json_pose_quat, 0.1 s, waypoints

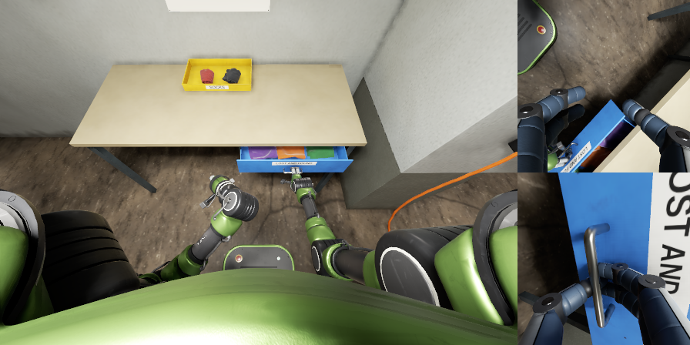R 590 -197 697, 89 0 -46, 46 0 89, 0, tips 0 -4 142, 12 -1 143, -12 -1 142. L 349 140 983, 26 22 -94, 72 60 34, 43, tips 0 31 145, 12 -29 147, -12 -30 147. Base. Head 0 63. Camera 92 0 1644, 45 0 -89, 0 -100 0
{"right": {"position": [0.590, -0.197, 0.697], "rotation": [0.368, 0.603, 0.604, 0.368], "gripper": 0.000, "thumb": [0.000, -0.004, 0.142], "index": [0.012, -0.001, 0.143], "middle": [-0.012, -0.001, 0.142]}, "left": {"position": [0.349, 0.140, 0.983], "rotation": [0.073, 0.415, 0.893, 0.158], "gripper": 0.043, "thumb": [0.000, 0.031, 0.145], "index": [0.012, -0.029, 0.147], "middle": [-0.012, -0.030, 0.147]}, "base": [0.000, 0.000, 0.000], "head": [0.000, 1.100]}

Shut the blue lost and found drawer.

{"right": {"position": [0.618, -0.195, 0.700], "rotation": [0.368, 0.603, 0.604, 0.369], "thumb": [0.000, 0.012, 0.133], "index": [0.012, -0.012, 0.137], "middle": [-0.012, -0.008, 0.138]}, "left": {"rotation": [0.073, 0.417, 0.892, 0.158], "gripper": 0.044, "thumb": [0.000, 0.031, 0.146], "middle": [-0.012, -0.030, 0.146]}, "base": [0.000, 0.000, -0.001], "head": [0.001, 1.099]}
